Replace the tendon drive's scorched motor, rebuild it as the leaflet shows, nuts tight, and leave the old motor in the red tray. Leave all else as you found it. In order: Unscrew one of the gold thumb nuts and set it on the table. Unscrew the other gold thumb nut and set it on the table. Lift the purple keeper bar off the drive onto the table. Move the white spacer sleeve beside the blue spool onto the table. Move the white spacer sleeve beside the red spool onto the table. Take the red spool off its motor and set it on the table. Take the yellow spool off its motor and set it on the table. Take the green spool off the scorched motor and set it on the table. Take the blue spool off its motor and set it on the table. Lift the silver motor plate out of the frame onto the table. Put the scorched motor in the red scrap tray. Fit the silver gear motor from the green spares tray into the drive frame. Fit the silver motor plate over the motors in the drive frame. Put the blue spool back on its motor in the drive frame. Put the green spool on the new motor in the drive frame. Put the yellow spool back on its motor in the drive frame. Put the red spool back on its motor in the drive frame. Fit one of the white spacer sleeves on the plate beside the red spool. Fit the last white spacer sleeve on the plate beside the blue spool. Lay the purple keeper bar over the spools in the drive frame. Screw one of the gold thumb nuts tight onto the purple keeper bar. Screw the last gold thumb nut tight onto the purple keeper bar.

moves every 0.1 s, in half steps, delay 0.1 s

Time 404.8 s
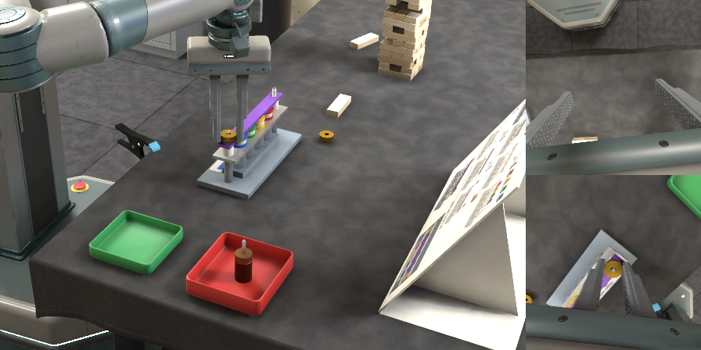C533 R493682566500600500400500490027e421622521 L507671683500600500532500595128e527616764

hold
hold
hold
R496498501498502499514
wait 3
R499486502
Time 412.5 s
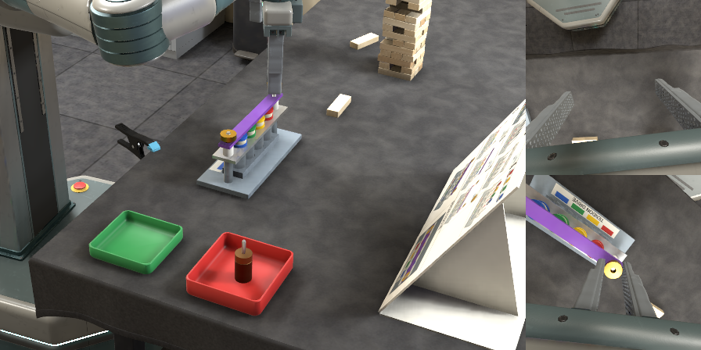C533 R511680608500600500497500600027e457621543 L508671683500600500532500595128e527616764

hold
hold
R499504502500516500500
R499510502500536500500
R498510501500572500500
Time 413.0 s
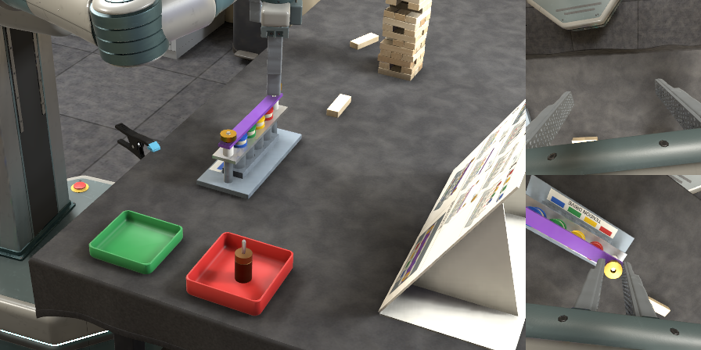C533 R511680608500600500506500600027e457622543 L508671683500600500532500595128e527616764

R498506499500602500500
R498504499500624500500
R498504499500634500500e500496500
R498504499500636500500
R498504499500636500500
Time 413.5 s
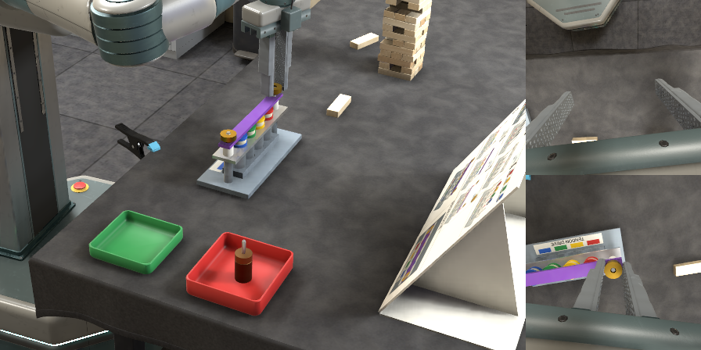C533 R512681608500600500575500566027e457622543 L507671683500600500532500595128e527616764

R498504499500636500500
R496504499500636500500e497494497
R496504499500638500500
R496504499500636500500
R496504499500636500500
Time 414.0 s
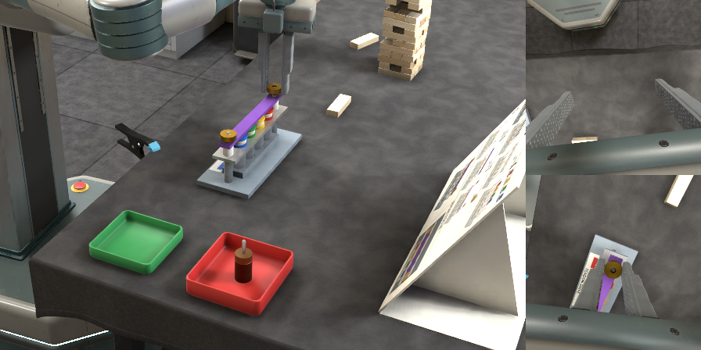C533 R512681608500600500596500471027e457620543 L508671683500600500532500595128e527616764

R496504499500636500500
R496504499500638500500
R496504499500638500500e498490499
R494504500500636500500
R494504500500636500500
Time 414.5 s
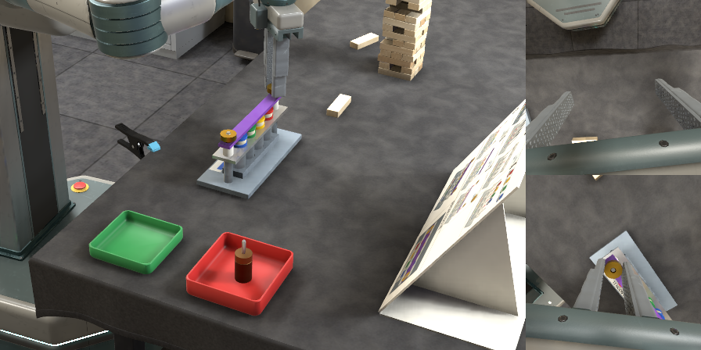C533 R512681608500600500526500403027e457619543 L508671683500600500532500595128e527616764

R494504500500636500500
R494504500500636500500
R494504500499636502500
R496504501501636502500
R495504503502636501500
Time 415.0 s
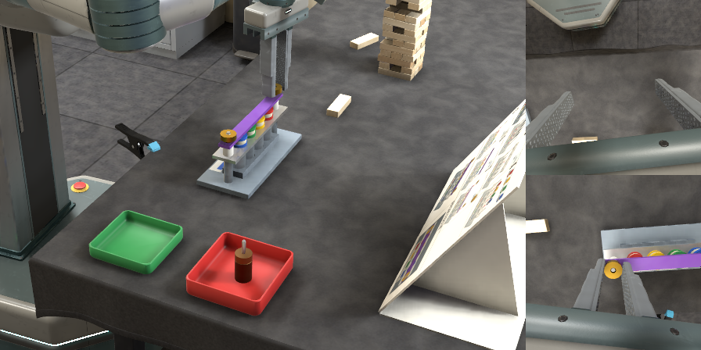C533 R512681608501600500432500427027e457617543 L508671683500600500532500595128e527616764

R495504503502636501500e501492502
R495504503500636500500
R495504503502630501500
R495504503502592501500
R495504503502548501510
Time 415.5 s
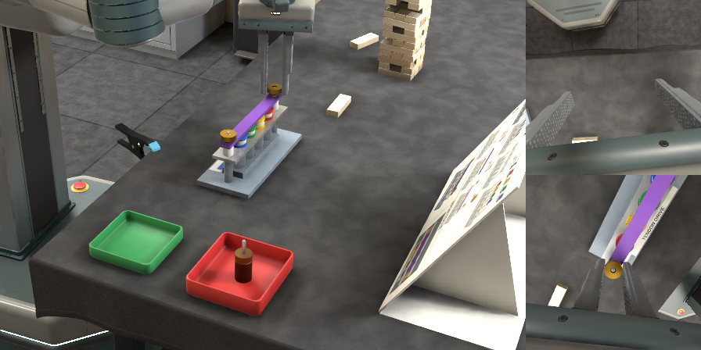C533 R512681608500600500401500516027e456614543 L507671683500600500532500595128e527616764

hold
R498500501500496500500
R498498499500456500500
R498498499500412500500
R498498499500378500500e502508501
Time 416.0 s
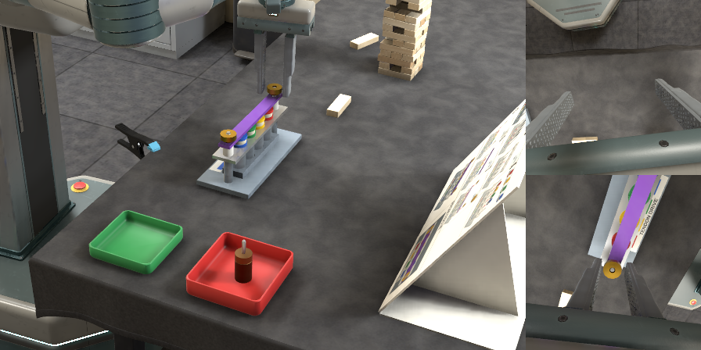C533 R511682608500600500401500516037e456615543 L507671683500600500532500595128e527616764

R500498500500366500500
R499496502500364500500
R499498502500364500500
R498498499501364498500
R498498499501364498500e499508498
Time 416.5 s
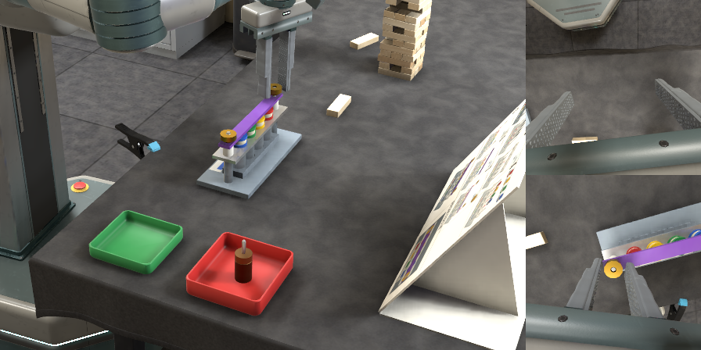C533 R512682608500600500432500426037e457617543 L508671683500600500532500595128e527616764

R498498499501364498500
R498498501500364500500
R498498501500364500500
R498498501500364500500
R498498499500364500500
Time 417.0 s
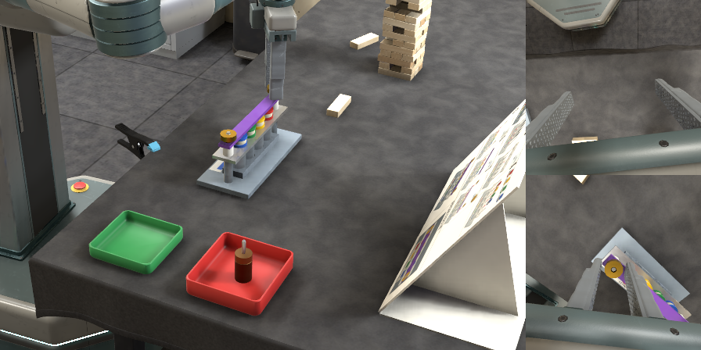C533 R512682608500600500527500404037e457619543 L508671683500600500532500595128e527616764

R498498499500364500500e503504503
R498498499500364500500
R498498501500364500500
R498496501500364500500
R498498501500364500500
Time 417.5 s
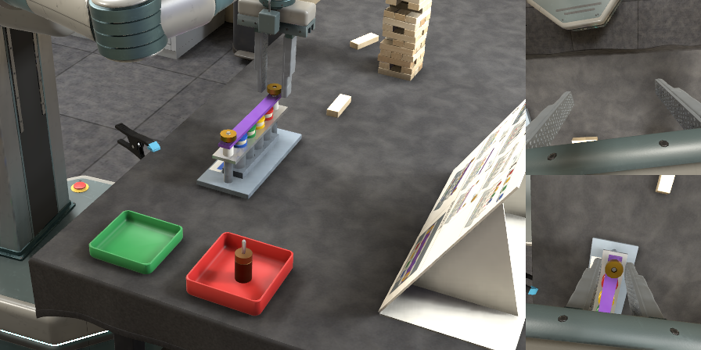C533 R511681608500600500596500472037e457620543 L508671683500600500532500595128e527616764

R500498500500364500500
R500498500500364500500e502508501
R498498499500364500500
R498498501500362500500
R498498501500362500500
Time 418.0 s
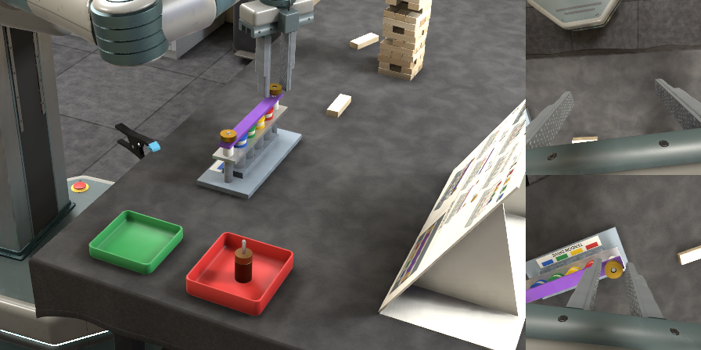C533 R512681608500600500574500567037e457622543 L508671683500600500532500595128e527616764

R498498501500364500500e503504503
R498498499500364500500
R498498499500364500500
R498498499500364500500
R498498501500372500500
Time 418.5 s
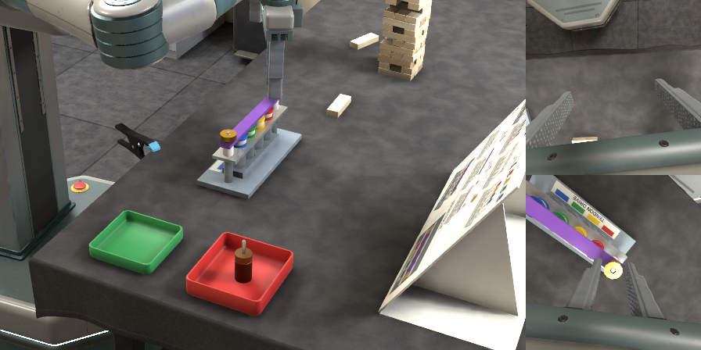C533 R511681608500600500482500598037e457623543 L507671683500600500532500595128e527616764

R498498501501408498500
hold
hold
hold
hold
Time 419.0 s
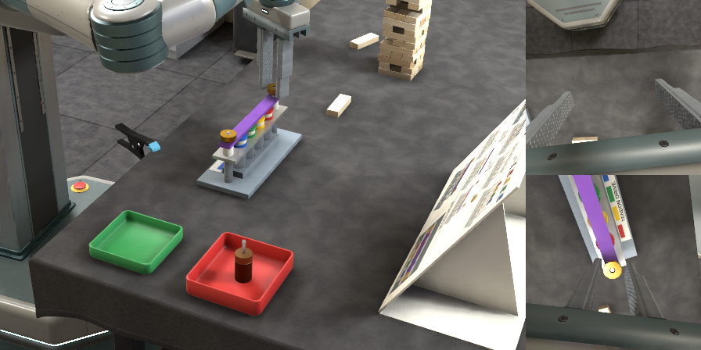C533 R511681608500600500436500577037e457624543 L508671683500600500532500595128e527616764

R500498500500500500463
hold
R498498501
hold
R498498501500508500500
R498498501500546500500e505492505
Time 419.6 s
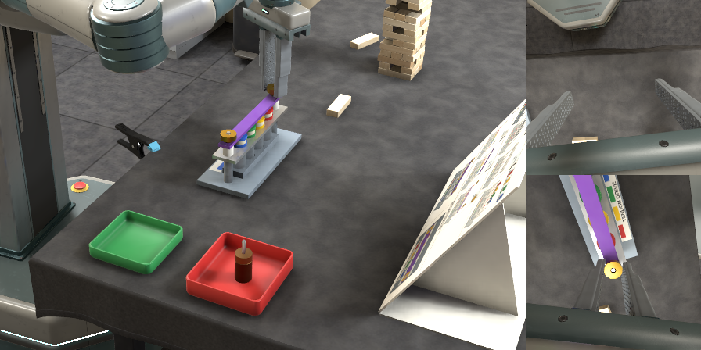C533 R512681608500600500437500577026e457624543 L508671683500600500532500595128e527616764

R498498501500588500500
R498498501500620500500
R498498501500632500500
R498498501500636500500
R498498499500636500500
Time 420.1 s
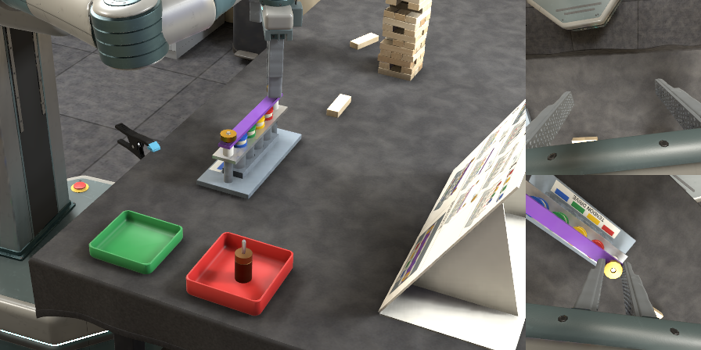C533 R512681608500600500502500600026e457623543 L508671683500600500532500595128e527616764

R498498499500636500500e500492500
R498498499500636500500
R498498499500638500500
R498498499500638500500
R498498499500636500500
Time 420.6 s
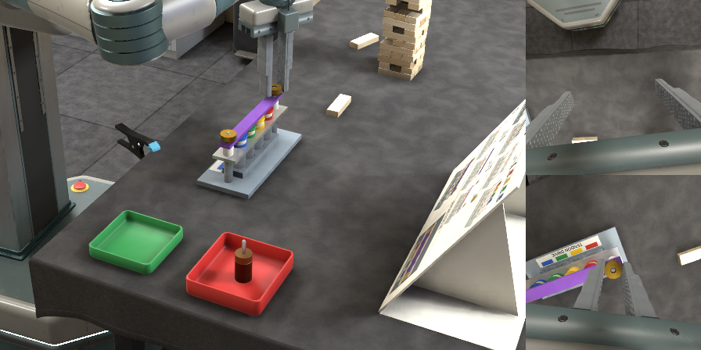C533 R512681608500600500586500551026e457621543 L508671683500600500532500595128e527616764

R498498499500636500500e501492502
R496498499500636500500
R496498499500636500500
R496498499500636500500
R496498499500636500500
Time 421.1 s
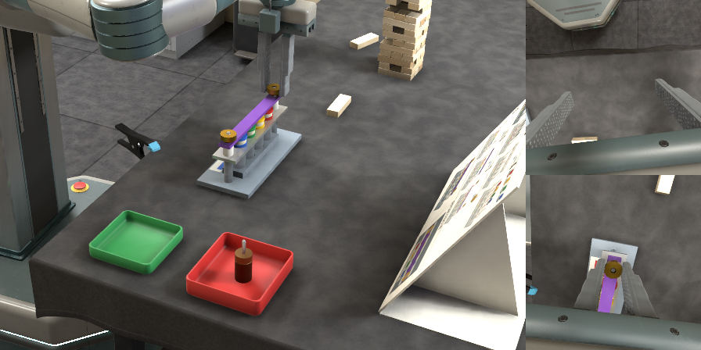C533 R512681608500600500589500454026e457620543 L508671683500600500532500595128e527617764

R496498499500638500500e497490497
R496498499501638498500
R496498499500636500500
R496498501500636500500
R496498501500636500500
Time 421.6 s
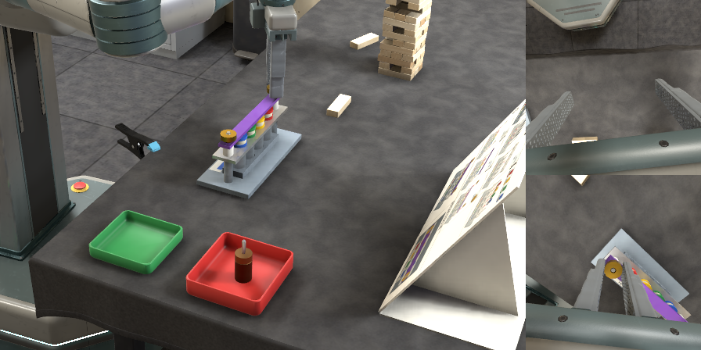C533 R512681608500600500507500400026e457618543 L508671683500600500532500595128e527616764

R496498501500636500500
R496498501500636500500e501490502
R496498501500636500500
R496498501500636500500
R496498501500636500500
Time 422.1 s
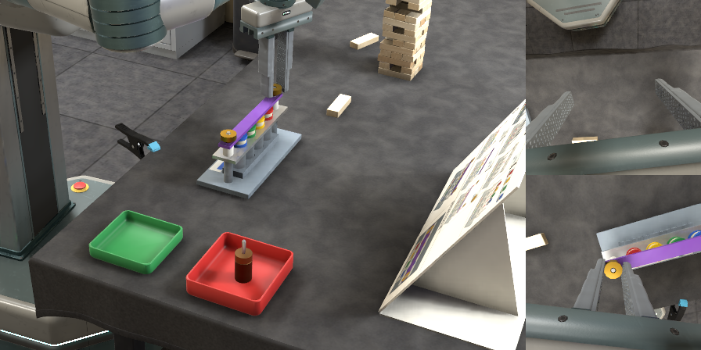C533 R512681608500600500419500442026e457616543 L508671683500600500532500595128e527616764

R496498501500636500500e498488499
R496498501500630500500
R496498501500592500500
R498498501500548500511
hold
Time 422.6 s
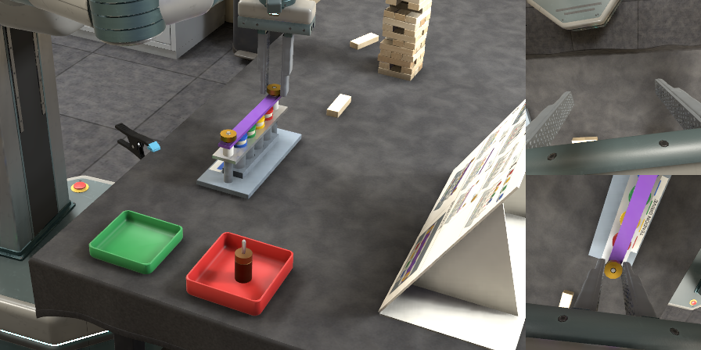C533 R512681608500600500403500526026e456614543 L508671683500600500532500595128e527616764

R498498501
hold
R498498501500492500500
R498498501500454500500
R498498501500412500500
R498498499500380500500
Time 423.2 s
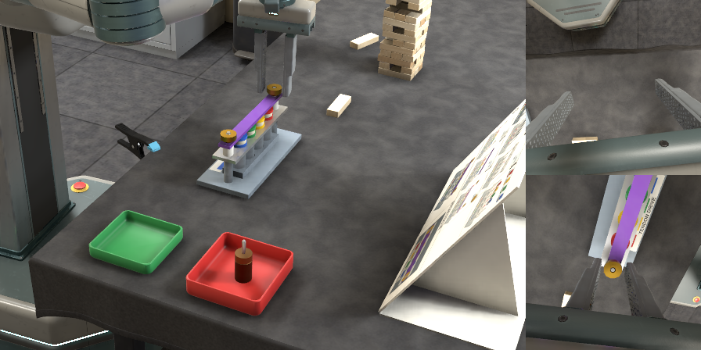C533 R511681608500600500402500522037e456614543 L508671683500600500532500595128e527616764

R498500499500368500500
R500498500500364500500e502508501
R498498499500364500500
R498498501500364500500
R498498501500364500500
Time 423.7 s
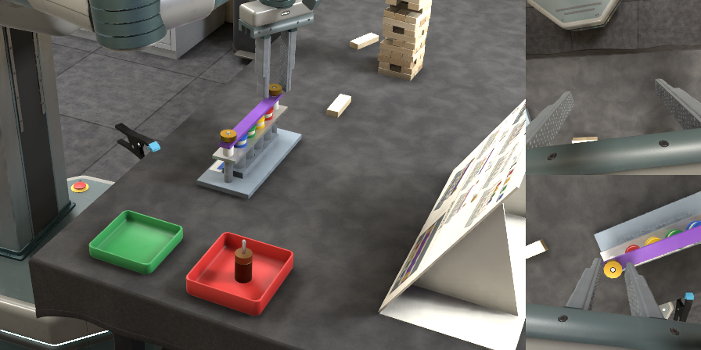C533 R512681608500600500425500434037e457616543 L508671683500600500532500595128e527616764

R498498499500362500500
R500498500500362500500
R498500501500364500500e502510501
R498500501500364500500
R498498501502364501500
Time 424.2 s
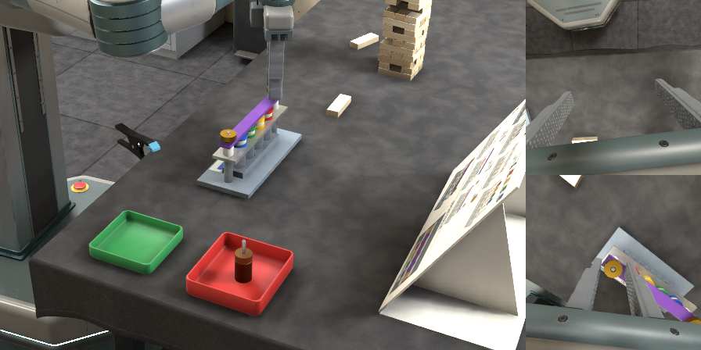C533 R512681608500600499517499402037e457619543 L508671683500600500532500595128e527616764

R498498499500364500500
R498498499500364500500
R498498499500364500500e503504503
R498498501500364500500
R499498502500364500500
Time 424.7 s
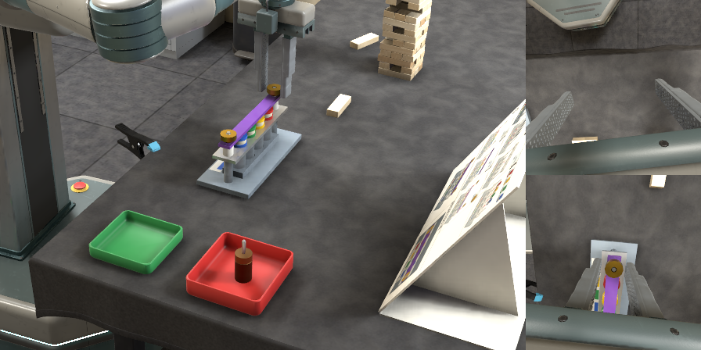C533 R511682608500600500593500463037e457621543 L508671683500600500532500595128e527616764

R498498501500364500500
R498498499500364500500
R498498499500364500500
R498498499500364500500e503506503
R498498501500364500500
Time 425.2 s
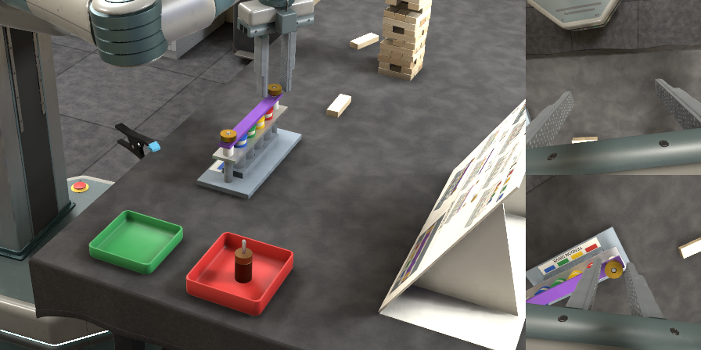C533 R511681608500600500581500559037e457622543 L508671683500600500532500595128e527616764

R498498501500364500500
R498498501500364500500
R498500499498364499500
R500498500498364499500e503500503
R498498499498370499500
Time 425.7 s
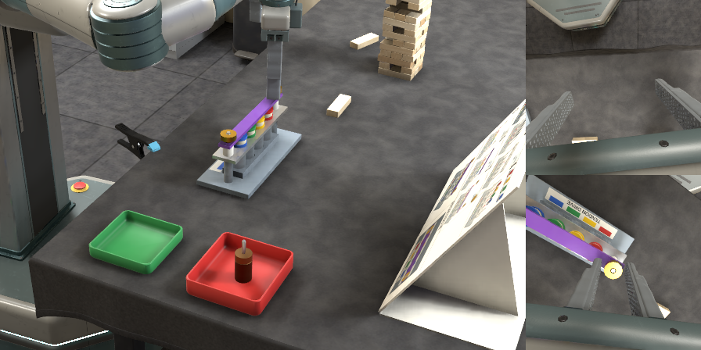C533 R511681608500600500492500600037e457624543 L508671683500600500532500595128e527616764

R500498500500408500500
R498498501500452500500
hold
hold
hold
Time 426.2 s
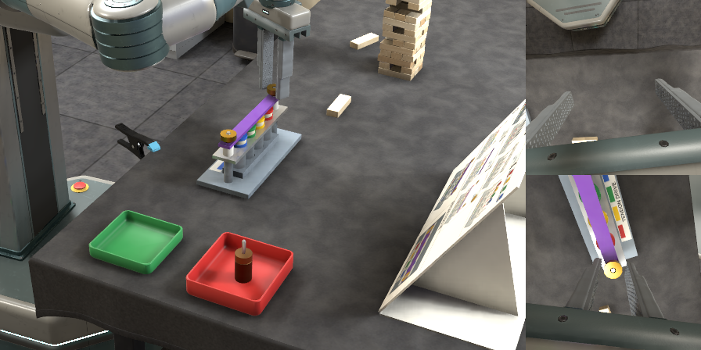C533 R511681608500600500436500577037e457623543 L508671683500600500532500595128e527616764

R498498499500500500463
hold
hold
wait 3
R498498501500508500500
R498498501500546500500
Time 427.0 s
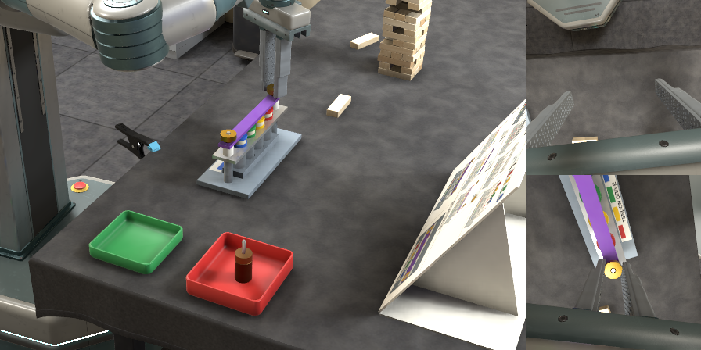C533 R511681608500600500436500577025e457623543 L508671683500600500532500595128e527616764

R498498501500588500500
R498498501500620500500
R498498501500632500500
R498498501500636500500e500494500
R498498499500636500500
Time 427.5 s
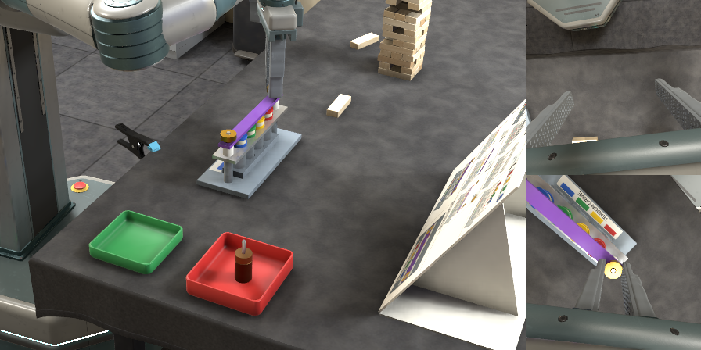C533 R511681608500600500492500600025e457623543 L508671683500600500532500595128e527616764

R498498499500636500500
R498498499500636500500
R498498499500638500500
R498498499500638500500e500494500
R498498499500638500500
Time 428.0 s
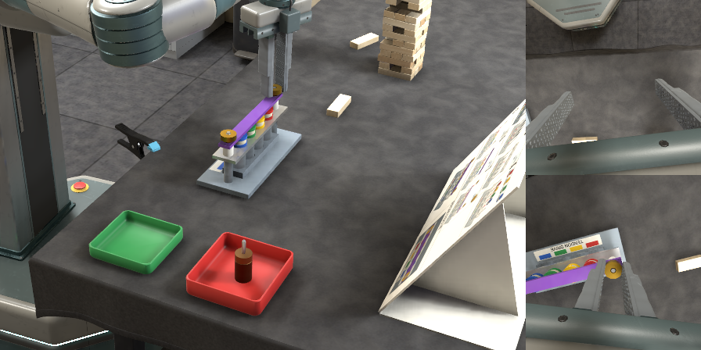C533 R512681608500600500581500559025e457622543 L508671683500600500532500595128e527616764

R498500499500636500500
R496500499500636500500
R496500499500636500500e498488499
R496500499500636500500
R496500499500636500500
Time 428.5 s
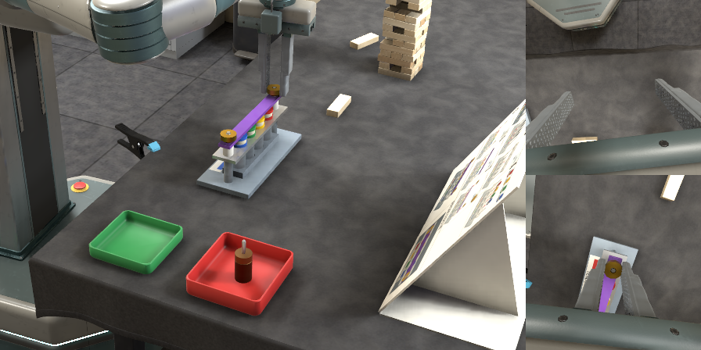C533 R512682608500600500593500462025e457620543 L508671683500600500532500595128e527616764

R496500499500636500500
R496500499500636500500
R496500499500636500500
R496500499500636500500
R496500501500636500500
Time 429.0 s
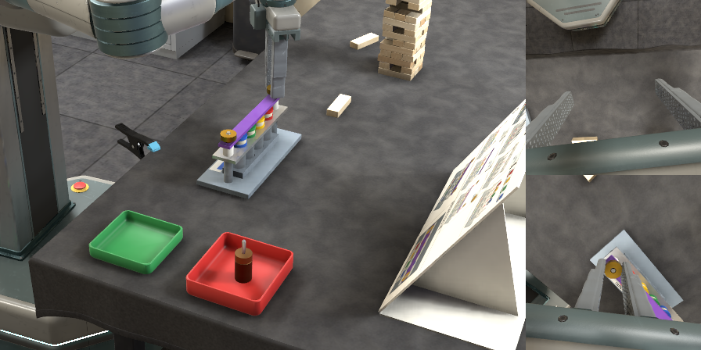C533 R512682608500600500517500401025e457619543 L508671683500600500532500595128e527616764

R496500501500638500500e501490502
R496500501500638500500
R496500501500636500500
R496500501500636500500
R496500501500636500500
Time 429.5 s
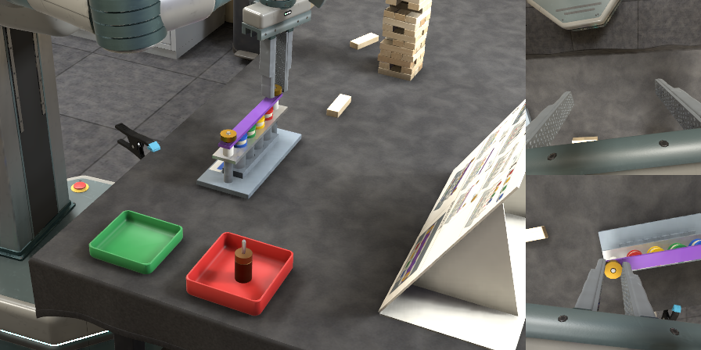C533 R512682608500600500425500434025e457617543 L508671683500600500532500595128e527616764

R496500501500636500500e501492502
R496500501500628500500
R496500501500592500500
R498500501500548500512
hold
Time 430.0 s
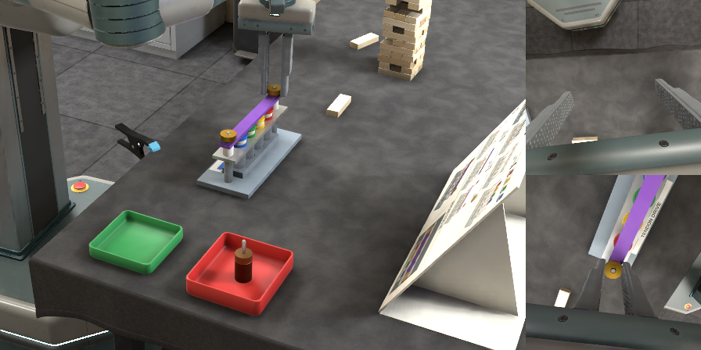C533 R512682608500600500402500522025e456615543 L508671683500600500532500595128e527616764

hold
R498498501
R498498501500492500500
R498498501500454500500
R498498501500412500500
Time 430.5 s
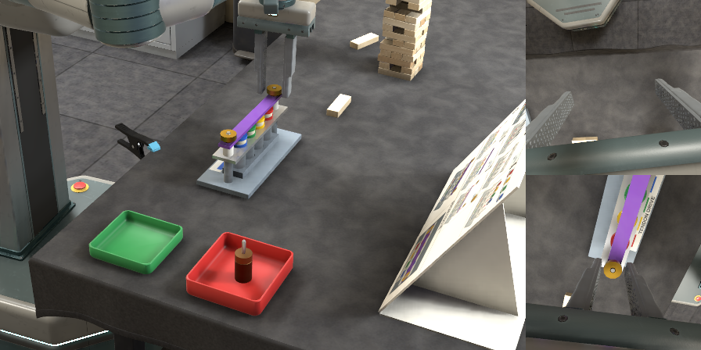C533 R511682608500600500403500526037e457615543 L508671683500600500532500595128e527616764

R498498499500380500500e502508501
R500498500501368498500
R500498500501364498500
R498498501500364500500
R498498501500364500500
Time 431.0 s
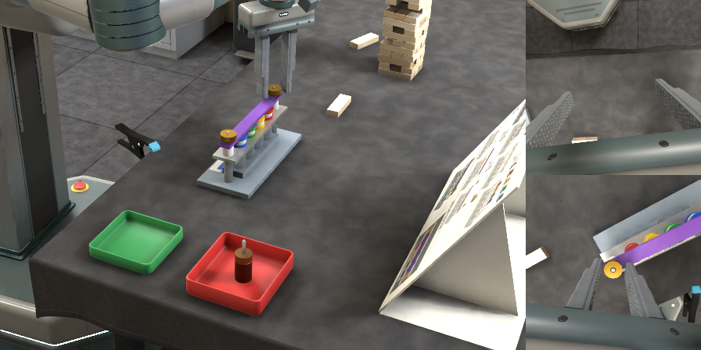C533 R512682608500600500419500442037e457616543 L508671683500600500532500595128e527616764

R498498501500364500500e502508501
R498498499500364500500
R498498499500364500500
R498498499500364500500
R498498501500362500500
